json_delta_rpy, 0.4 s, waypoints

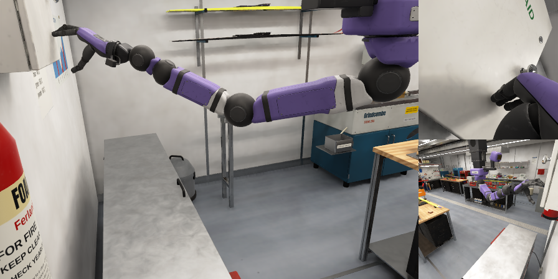R 768 -437 1579, 83 -40 -38, 34 -18 92, 93, tips 15 -10 122, 17 102 119, 4 105 123, -12 106 119, -28 102 98. Base. Camera 654 600 1617, -28 -90 -33, -95 31 -4

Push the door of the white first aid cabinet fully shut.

{"arm": {"position": {"x": -26.9, "y": 9.3, "z": -12.3}, "rotation": {"roll": 1.5, "pitch": 4.3, "yaw": -0.8}, "thumb": {"thumb_x": -0.2, "thumb_y": 0.4, "thumb_z": 0.1}, "index": {"index_x": 9.4, "index_y": 4.6, "index_z": -1.1}, "middle": {"middle_x": 0.4, "middle_y": -0.4, "middle_z": 0.2}, "ring": {"ring_x": -0.1, "ring_y": -0.2, "ring_z": 0.1}, "little": {"little_x": -0.2, "little_y": -0.1, "little_z": 0.0}}, "base": {"forward": 0.4, "left": 0.0, "turn_left": 0.0}}
